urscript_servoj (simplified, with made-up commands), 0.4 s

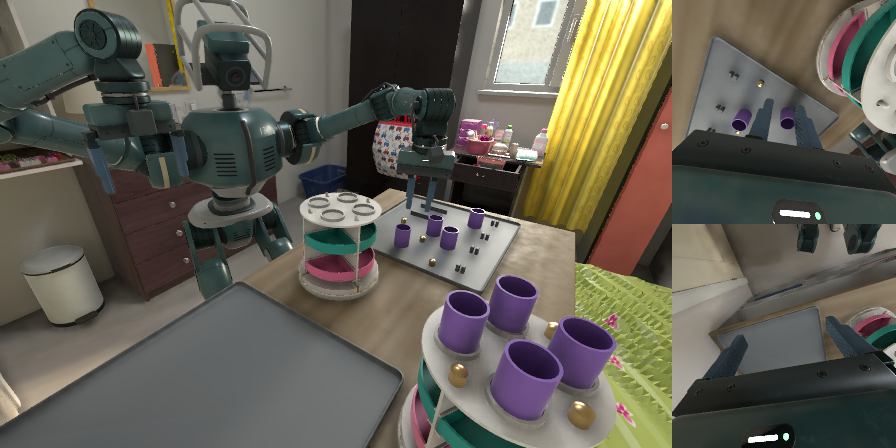R joints 134 56 -99 105 -58 110 38, 370 -261 1068, 0 0 -100, -26 96 0, 110. L joints 118 29 -113 64 -64 93 -24, 568 228 972, 0 -1 -100, -81 -58 1, 30. Torso joints 257. Base. Camera 970 -287 1240, -72 52 -46, 57 82 2
right: servoj([2.3435, 0.9731, -1.7248, 1.8352, -1.0133, 1.9180, 0.6610])
right: rq_move(1)
left: servoj([2.0549, 0.5111, -1.9785, 1.1103, -1.1178, 1.6221, -0.4226])
left: rq_move(186)
set_torso([0.257])
set_base([0.000, 0.000, 0.0000])

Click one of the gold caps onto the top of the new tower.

left: servoj([1.8998, 0.5530, -2.0062, 1.0642, -1.1942, 1.4877, -0.5129])
set_base([0.000, 0.000, 0.0003])
